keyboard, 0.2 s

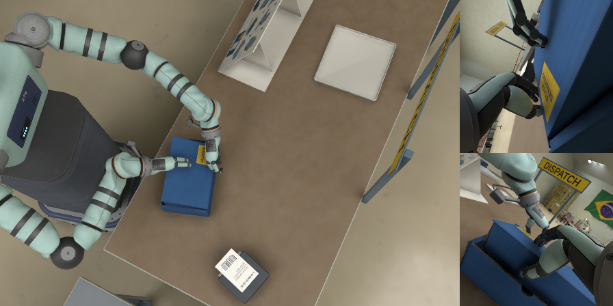R -261 1533 446, 33 92 20, 94 -33 -4, 57, tips 12 5 105, 18 74 105, 4 76 106. L -133 1570 448, 26 93 -26, 7 25 97, 16, tips 13 -25 104, 18 -54 105, 3 -54 105. Base. Camera 2422, -6 95 30, 100 6 0

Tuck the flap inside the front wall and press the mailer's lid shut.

R> a1 x15 thumb 1 -2 0 middle 0 4 0
